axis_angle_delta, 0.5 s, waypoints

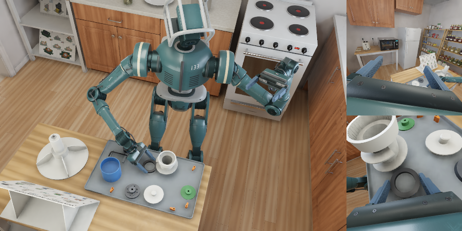R 429 -124 21, 23 67 -71, 94 -33 -1, 76. L 376 329 578, 78 -62 -7, -62 -76 -17, 110. Base. Camera 1250 37 1394, -65 -4 -76, -11 99 4

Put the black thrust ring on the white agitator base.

right position: 2.2 -9.3 10.5; rotation: -0.01 0.00 -1.00 26.2; gripper: 6.8
left position: 0.0 0.0 0.0
base: 0.0 0.0 0.0
